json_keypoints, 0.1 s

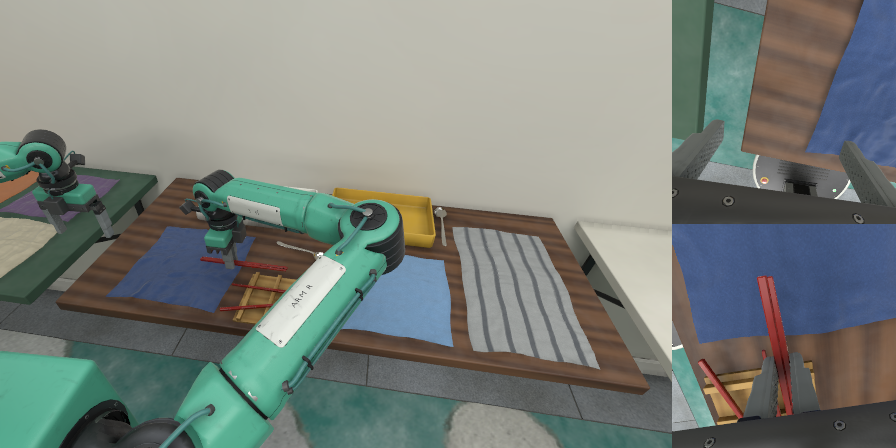R 562 -140 77, -1 -1 -100, 100 -5 -1, 12. L 561 212 142, 0 0 -100, 0 -100 0, 110. Base. Camera -41 -431 698, 78 4 -62, 8 -100 4
{"right": {"points": [562.5, -139.7, 197.3, 545.7, -139.6, 77.4, 578.0, -141.1, 77.3]}, "left": {"points": [561.7, 211.9, 261.8, 561.5, 147.0, 141.8, 561.4, 277.0, 141.8]}, "base": [0.0, 0.0, 0.000]}

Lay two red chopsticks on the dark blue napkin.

{"right": {"points": [561.2, -100.6, 202.4, 545.6, -100.4, 82.5, 575.5, -102.0, 82.4]}, "left": {"points": [561.9, 211.9, 261.8, 561.7, 146.9, 141.8, 561.6, 276.9, 141.8]}}
